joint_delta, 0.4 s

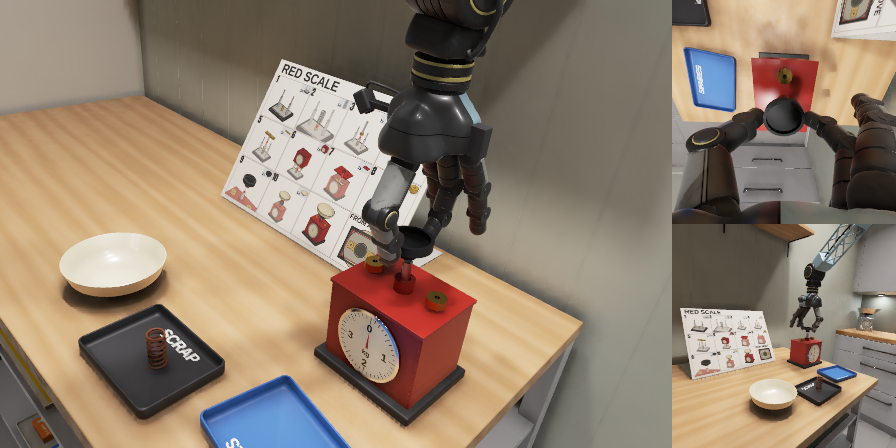R joints 43 36 4 90 -2 54 -13, 622 -470 206, 1 0 -100, 90 -43 1, 50, tips 0 -38 176, 30 96 176, 0 36 178, -30 98 176. Torso joints 516. Camera 72 -541 514, 84 25 -49, 34 -94 9

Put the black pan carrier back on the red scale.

R500511499507500481499485t500510498i500500500m500484497r500500500
